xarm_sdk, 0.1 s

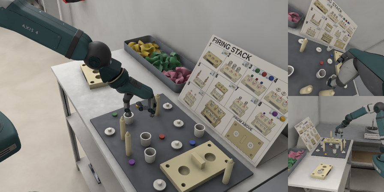R 400 -412 148, 0 1 -100, 61 -79 0, 36, tips 15 11 125, 15 82 126, 6 44 74. Base. Camera -92 -845 688, 62 52 -59, 65 -76 0
arm.set_servo_cartesian([400.1, -412.2, 147.6, -179.9, -0.4, 37.4])
arm.set_gripper_position(323)
arm.move_thumb(14.7, 11.4, 124.7)
arm.move_index(15.3, 82.1, 125.8)
arm.move_middle(6.1, 43.6, 73.9)
base.move(0.0, 0.0, 0.0)

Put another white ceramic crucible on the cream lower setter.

arm.set_servo_cartesian([376.5, -459.5, 120.7, -179.9, 0.1, 32.9])
arm.set_gripper_position(321)
arm.move_thumb(14.8, 10.8, 124.6)
arm.move_index(15.3, 82.4, 125.8)
base.move(0.2, 0.0, 0.0)
